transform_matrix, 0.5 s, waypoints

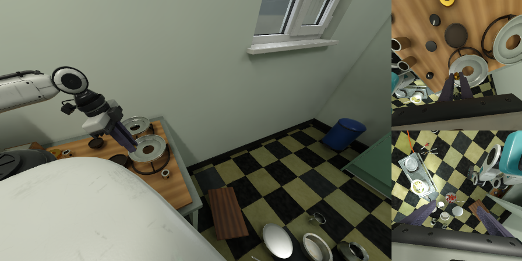R 222 -380 211, 0 0 -100, 0 100 0, 128. L 233 447 151, 19 -18 -96, 68 73 0, 17. Base. Head 40 41. Camera 134 54 518, 57 48 -66, 64 -76 0
right matrix: -1.000 0.000 -0.002 0.222 0.000 1.000 0.001 -0.380 0.002 0.001 -1.000 0.211; gripper: 0.128
left matrix: -0.706 0.681 0.194 0.233 0.656 0.732 -0.185 0.447 -0.268 -0.003 -0.963 0.151; gripper: 0.017
base: 0.000 0.000 0.000
head: 0.700 0.720

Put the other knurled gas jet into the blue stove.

right matrix: -1.000 0.000 0.000 0.221 0.000 1.000 0.000 -0.380 0.000 0.000 -1.000 0.211
left matrix: -0.706 0.681 0.193 0.233 0.656 0.732 -0.184 0.447 -0.266 -0.003 -0.964 0.151; gripper: 0.000
base: 0.000 0.000 0.312
